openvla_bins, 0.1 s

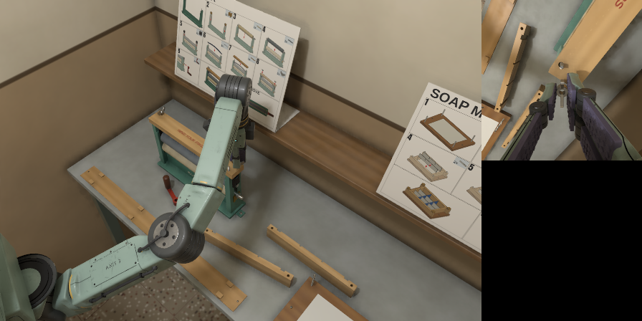R -10 -1 1130, 1 66 75, 14 -74 65, 13. Base. Camera 1911, -2 -66 -75

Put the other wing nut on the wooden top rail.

122 128 128 128 128 128 1 128 128 128
